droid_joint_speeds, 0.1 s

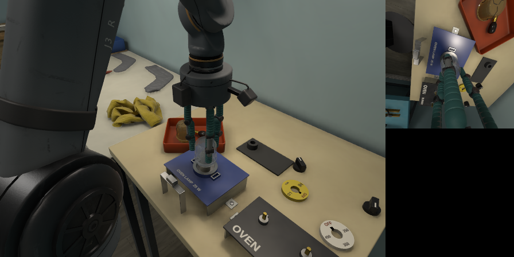R joints -2 -20 23 113 -13 50 -140, 525 135 115, 1 0 -100, 50 87 0, 50. Torso joints 778. Camera 235 -182 474, 51 64 -58, 77 -63 -2

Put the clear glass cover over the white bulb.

[0.06, -0.09, 0.09, -0.01, 0.03, -0.09, -0.43, 0.64, 0.000]
